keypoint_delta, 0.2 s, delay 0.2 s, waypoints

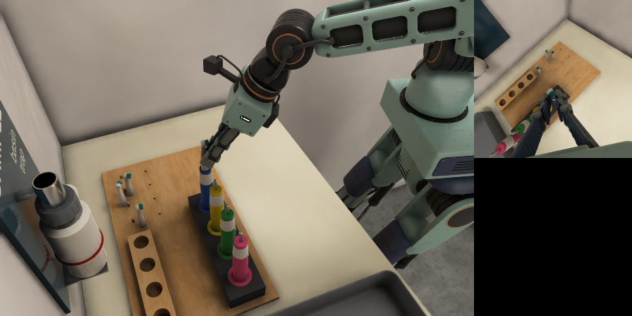R -48 516 518, -45 89 7, 15 0 99, 12. Base. Camera 721, 0 71 70, 100 0 0

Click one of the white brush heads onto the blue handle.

R498492500508503511504503487 B500500500
